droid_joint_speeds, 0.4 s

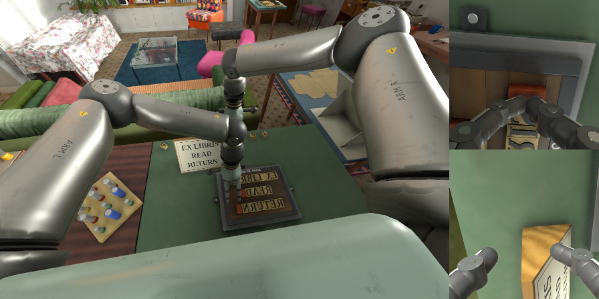R joints 108 18 -121 85 -67 19 -23, 589 -116 167, 0 0 -100, -100 0 0, 47, tips 0 -33 145, 23 103 129, 0 32 147, -23 103 129. L joints 92 -3 -111 99 -69 -1 11, 394 -75 64, -1 0 -100, 100 0 -1, 0, tips 0 10 145, 23 -91 138, 0 -4 146, -23 -90 138. Torso joints 784. Base. Head -9 54. Camera 129 -11 680, 57 -9 -82, -15 -99 0

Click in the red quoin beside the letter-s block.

[-0.05, -0.02, -0.02, -0.05, 0.03, -0.01, -0.02, 0.62, 0.000, 0.000, 0.000, 0.000, 0.000, 0.000, 0.000, 0.000, 0.000, 0.000, 0.000, 0.000, -0.11, -0.03, -0.10, -0.13, 0.08, -0.06, -0.09, 1.00, 0.000, 0.000, 0.000, 0.000, 0.000, 0.000, 0.000, 0.000, 0.000, 0.000, 0.000, 0.000, 0.021, 0.000, 0.000, 0.000, 0.00, 0.00]
